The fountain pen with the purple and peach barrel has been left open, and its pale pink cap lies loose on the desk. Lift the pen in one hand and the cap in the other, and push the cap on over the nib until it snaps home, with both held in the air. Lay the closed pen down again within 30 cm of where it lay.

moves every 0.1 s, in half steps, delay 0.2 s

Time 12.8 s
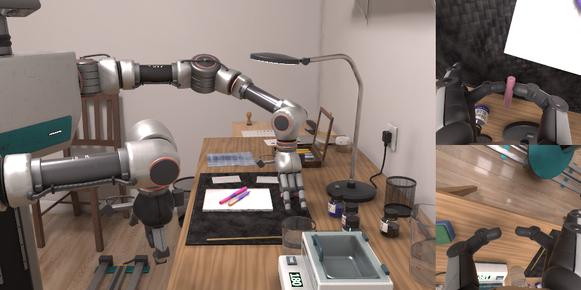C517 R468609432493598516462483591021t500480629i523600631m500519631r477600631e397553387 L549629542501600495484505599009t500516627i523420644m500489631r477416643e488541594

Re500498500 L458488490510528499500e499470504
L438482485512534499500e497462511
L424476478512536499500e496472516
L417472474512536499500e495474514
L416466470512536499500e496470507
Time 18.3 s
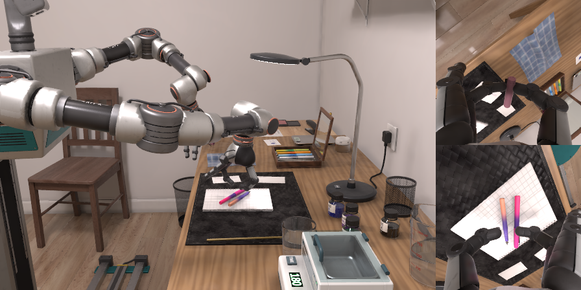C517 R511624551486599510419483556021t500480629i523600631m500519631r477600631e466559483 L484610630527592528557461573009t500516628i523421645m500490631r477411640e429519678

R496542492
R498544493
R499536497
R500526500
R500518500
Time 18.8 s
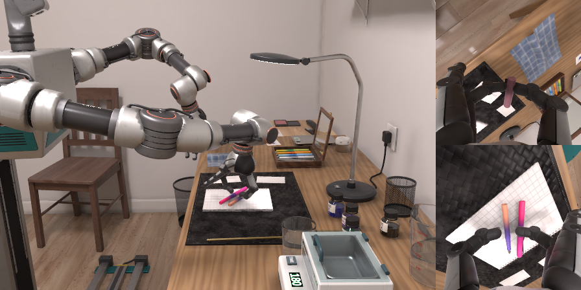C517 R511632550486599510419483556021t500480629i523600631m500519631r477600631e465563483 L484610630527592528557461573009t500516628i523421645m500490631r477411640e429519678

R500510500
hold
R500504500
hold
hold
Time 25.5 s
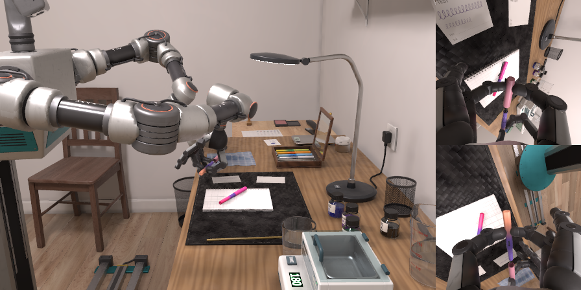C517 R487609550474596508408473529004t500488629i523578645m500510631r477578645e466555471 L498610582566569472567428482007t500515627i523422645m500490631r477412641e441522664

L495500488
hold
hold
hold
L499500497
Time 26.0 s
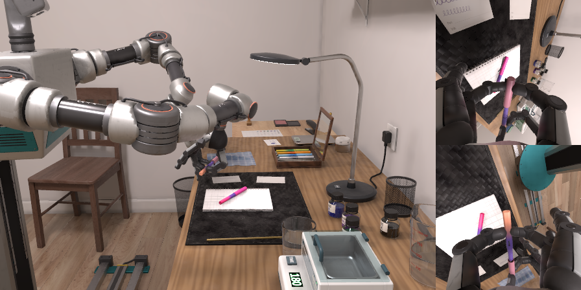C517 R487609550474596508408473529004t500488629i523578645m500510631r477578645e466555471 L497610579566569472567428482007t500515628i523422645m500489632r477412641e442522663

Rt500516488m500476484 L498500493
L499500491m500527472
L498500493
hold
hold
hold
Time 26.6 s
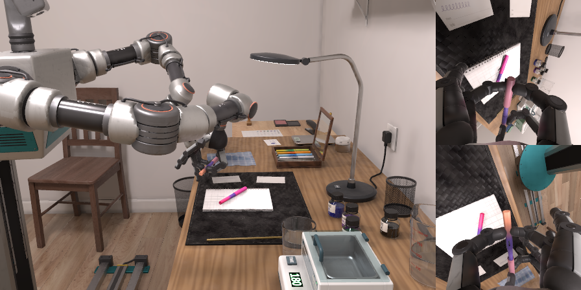C517 R487609550474596508408473529004t500488629i523578645m500510631r477578645e466555471 L497610578566569472567428482007t500515628i523422645m500489631r477412641e443523662

L499498491
L495498484e509498486
L493500481e510498482
L494500479e509502484
L493500481e509502486
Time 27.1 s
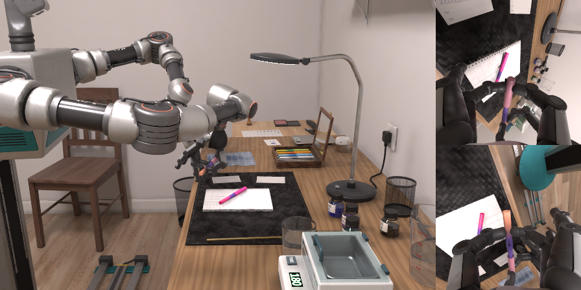C517 R487609550474596508408473529004t500488629i523578645m500510631r477578645e466555471 L496610575566569472567428482007t500515628i523422645m500489631r477412641e444523659

R500500500 L495500484t500491499m500527471
L496500486
L497502489
L497500491
L496500492t500489497
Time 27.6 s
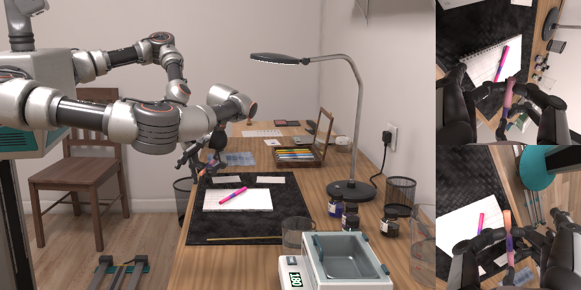C517 R487610550474596508408473529004t500488629i523578645m500510631r477578645e466555471 L495610571566569472567428482008t500515629i523422645m500490631r477412641e446523656

L497500491
L495500488
L496498486
L496498486
hold
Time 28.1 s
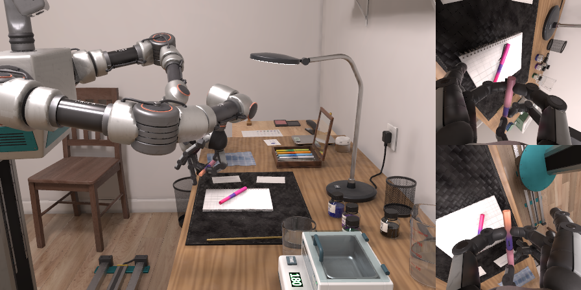C517 R487610549474596508408473529004t500488629i523578645m500510631r477578645e466555470 L494610569567569472567428482008t500516629i523422645m500490631r477412641e447524655

hold
hold
hold
hold
L499500497
L499500502
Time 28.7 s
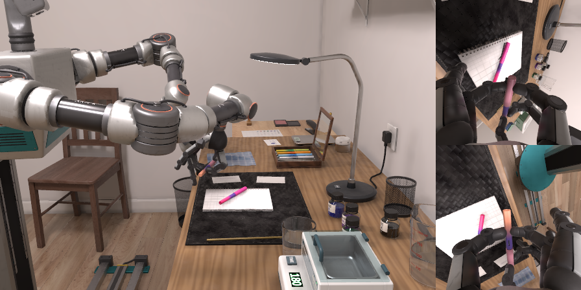C517 R487610549474596508408473529004t500488629i523578645m500510631r477578645e466556470 L494610569567569472567428482008t500516629i523422645m500490631r477412641e447524654

L502500507
L503500509
hold
L503500505
hold
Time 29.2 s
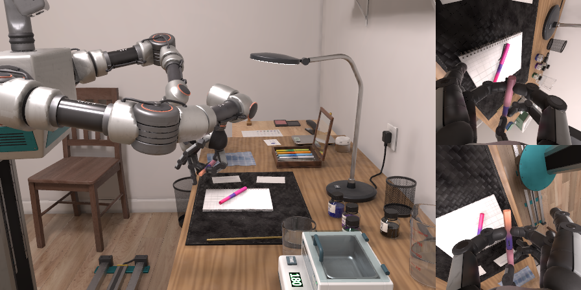C517 R487610550474596508408473529004t500488629i523578645m500510631r477578645e466555471 L494610570566569472567428482008t500516629i523422645m500490631r477412641e446524656

hold
L500500500t500494498m500516487e501494496
Lt500501500m500501500e502494494
L501500498m500499500
Lt500502500m500498500
Lt500503500m500498499
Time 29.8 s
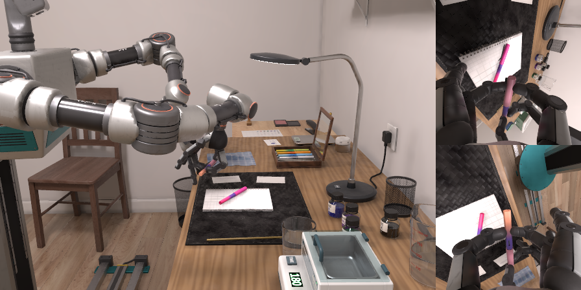C517 R487610550474596508408473529004t500488629i523578645m500510632r477578645e466555471 L494610570566569472567428482009t500516629i523422645m500489632r477412641e447523655

Lt500504500i500498499m500497499
Lt500509501i500489495m500489499r500494495
L497498501t500513500i500483491m500485500r500491493
L489488507502500507500t500513501m500485500r500493495
L480476517504502514500t500508501i500487491r500488490
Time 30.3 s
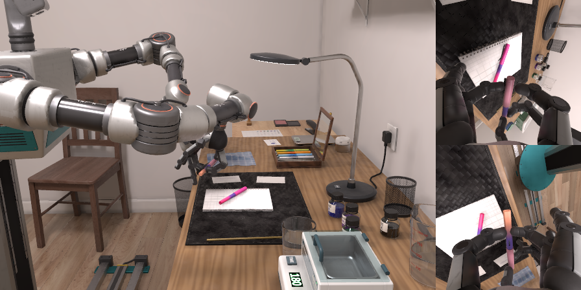C517 R487610550474596508408473529004t500488629i523578645m500510632r477578645e466555471 L494610570566569472567428482023t500522629i523416642m500481631r477410640e447523655

L473468532505502516500i500491493r500490492
R501500498 L473466546505502516500i500493494e466444529
R509502486500504500500 L478468558505502516500t500500499
R518506470499508497500 L482472566505500516500i500497497e452470554
R525510453499508496500 L487476569505500516500r500499499e448494566
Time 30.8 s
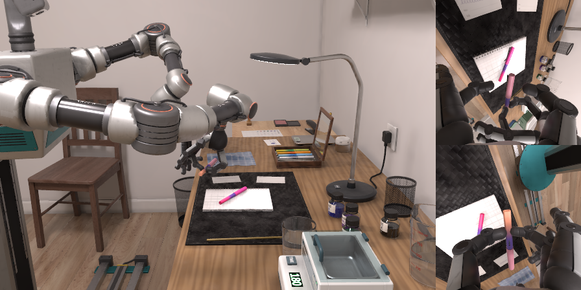C517 R488610549474596508408473529004t500488629i523578645m500510632r477578645e466555470 L488603578557578474575438478045t500532630i523400631m500469631r477399631e439510663

R530514444499508496500 L490480572505502516500r500499499e448514567
R533518441499510497500 L494482574505502516500i500496497e445520569
R536520438499510497500 L496486574505502516500e449518555
R536522438497508497500 L498488568507502517500i500498498r500498498
R534526437497508497500 L498490560507502517500
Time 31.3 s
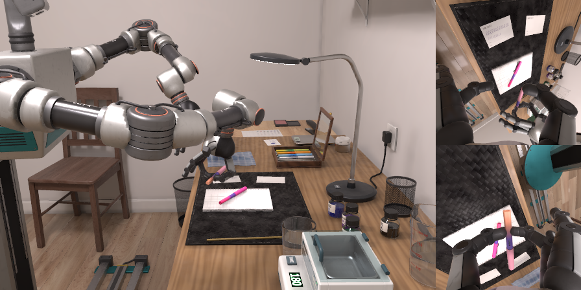C517 R495613535478597509410476537004t500488629i523578645m500510632r477578645e463556459 L485597598544587478583451475045t500532629i523398630m500469631r477399631e424513680

R534530437499508496500 L500492546505500516500
R533536441499508496500 L502496534504500514500
R531544447497510497500 L502498520503500509500
R527548454497510497500
R520550464499508496500 L500500500
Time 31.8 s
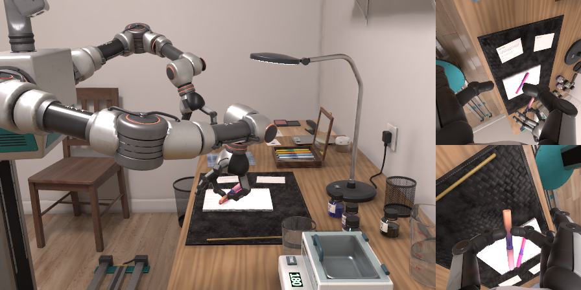C517 R505622519481598510413479545004t500488629i523578645m500510632r477578645e460559451 L484595611531593482589465472045t500532629i523397629m500469631r477399631e419514685

R512550476499508496500
R506540487497508495500
R502530494497508497500
R500518500499506497500
R500512500
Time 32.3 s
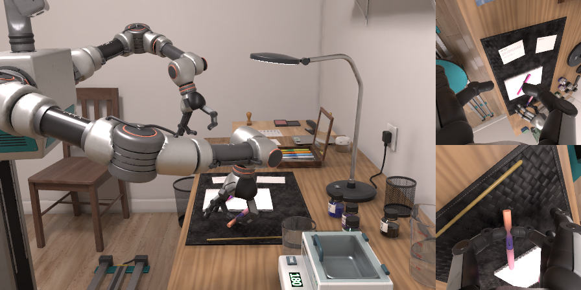C517 R509635511485598509416483552004t500488629i523578645m500510632r477578645e458564450 L484595612530594482590466472045t500532629i523397629m500469631r477399631e419514685

R500508500
R500506500
R500504500
hold
hold
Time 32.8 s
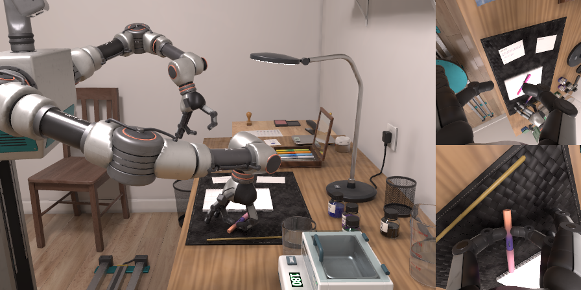C517 R509637511486599509417483554005t500488629i523578645m500510632r477578645e458565450 L484595612530594482590466472045t500532629i523397629m500469631r477399631e419514685

Rt500508494m500487493
Rt500500501m500499500
Rt500499500m500501500
Rt500498500m500501500
Rt500497500m500501500
Rt500496500i500502499m500503500r500502499
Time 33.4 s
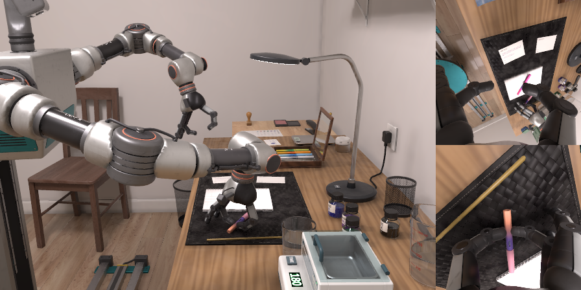C517 R509637511486599509417483554007t500488629i523578645m500512632r477578645e458565450 L484595612530594482590466472045t500532629i523397629m500469631r477399631e419514685

Rt500491501i500511495m500508499r500511494
Rt500493500i500514492m500508498r500516491
Ri500514492m500505499r500516490
Rt500498500i500513491m500501500r500513491
Ri500510492r500509493
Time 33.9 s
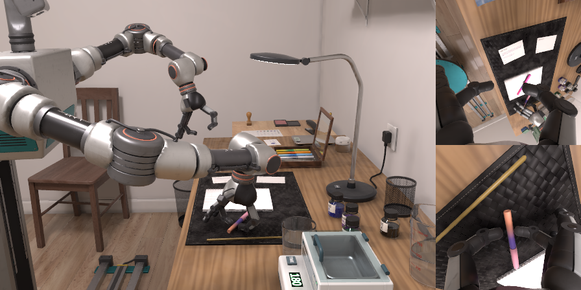C517 R509637511486599509417483554022t500480629i523589639m500519631r477590639e458565450 L484595612530594482590466472045t500532629i523397629m500469631r477399631e419514685

Ri500507494r500506495
R500492500t500495500m500505500
R500480500t500495500r500502498
R495456494
R487428488
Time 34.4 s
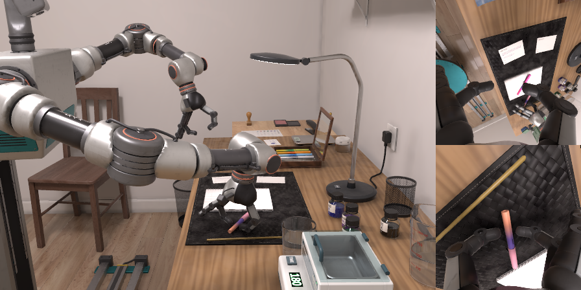C517 R509636511486599509417483554027t500477629i523602630m500522631r477602630e458564449 L484595612530594482590466472045t500532629i523397629m500469631r477399631e419514685

R477414480
R465418472
R456424465
R450432459
R450446459
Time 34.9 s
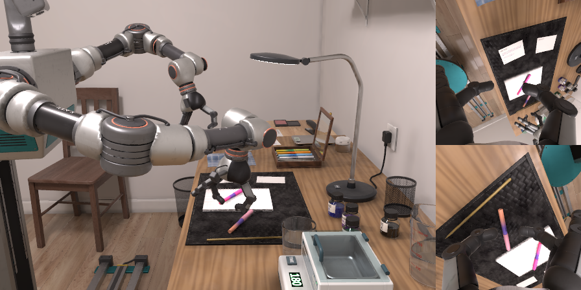C517 R503616506487599509417484554033t500474629i523602629m500525631r477602629e455554437 L484595612530594482590466472045t500532629i523397629m500469631r477399631e419514685

R460460467
R474478477
R488492490
hold
hold
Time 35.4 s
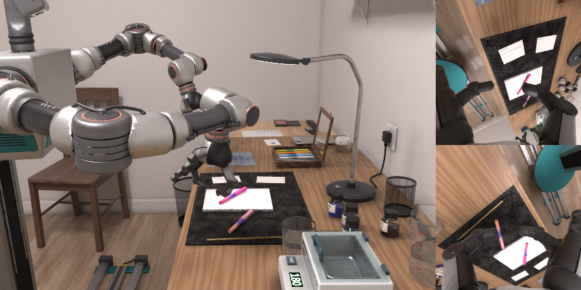C517 R493605497487599509417484554033t500474629i523602629m500525631r477602629e449550427 L484595612530594482590466472045t500532629i523397629m500469631r477399631e419514685

hold
hold
hold
hold
hold
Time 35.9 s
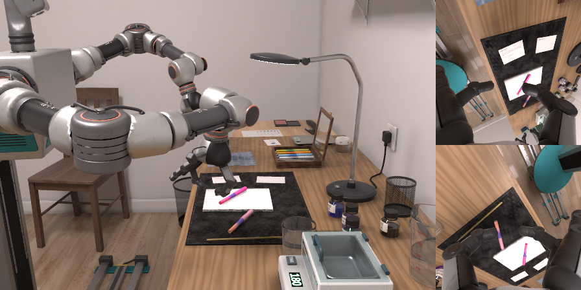C517 R493605498486599509417483554033t500474629i523602629m500525631r477602629e449550427 L484595612530594482590466472045t500532629i523397629m500469631r477399631e419514685

hold
hold
hold
hold
hold
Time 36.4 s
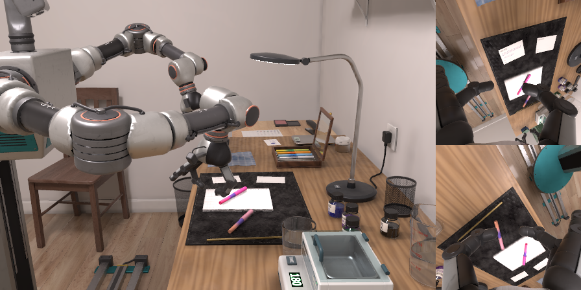C517 R493605498486599509417483554033t500474629i523602629m500525631r477602629e449550427 L484595612530594482590466472045t500532629i523397629m500469631r477399631e419514685

done
